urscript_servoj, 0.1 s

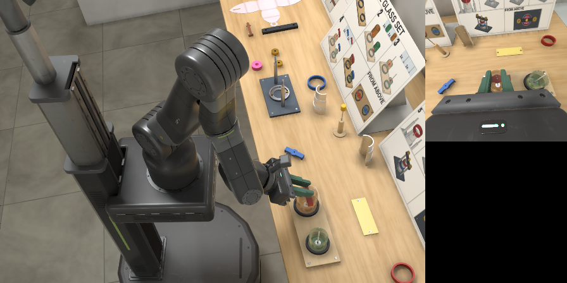R joints 40 39 125 116 43 19, 424 -95 103, 77 14 -62, 18 -98 0, 20. Torso joints 473. Camera 332 -775 1226, -11 60 -79, 99 4 -11
servoj([0.7058, 0.6779, 2.1797, 2.0268, 0.7420, 0.3298])
rq_move(208)
set_torso([0.473])

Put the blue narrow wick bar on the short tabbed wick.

servoj([0.7004, 0.6294, 2.1808, 1.9750, 0.7231, 0.3955])
